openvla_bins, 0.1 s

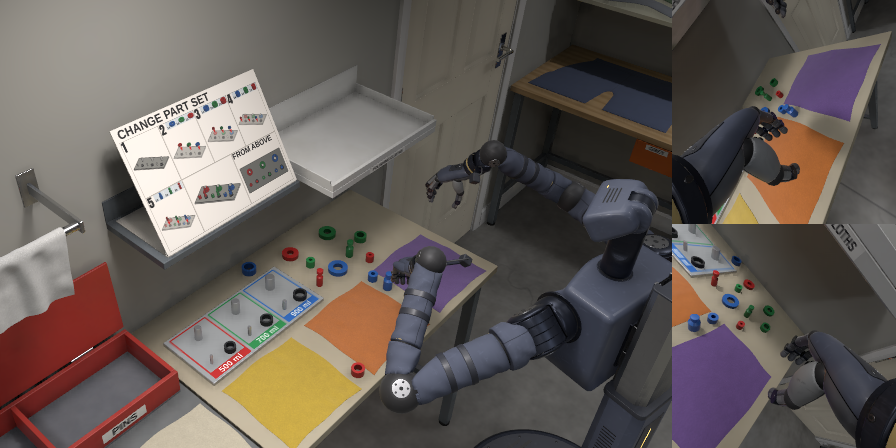R 318 -68 2083, -6 76 65, -91 -31 28, 55, tips 15 15 125, 21 84 126, 4 86 125, -12 86 122, -26 83 111. L 199 174 1868, -8 78 62, 23 62 -75, 54, tips 15 -15 124, 21 -83 126, 4 -85 125, -12 -86 122, -26 -83 111. Base. Camera 1431, 4 -79 -62

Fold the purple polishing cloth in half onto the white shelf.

125 132 130 130 117 120 162 128 128 128 128 128 128 128 128 128 128 128 128 127 131 127 136 123 137 128 135 134 162 128 128 128 128 128 128 128 128 128 128 128 128 129 132 129 128 128 128
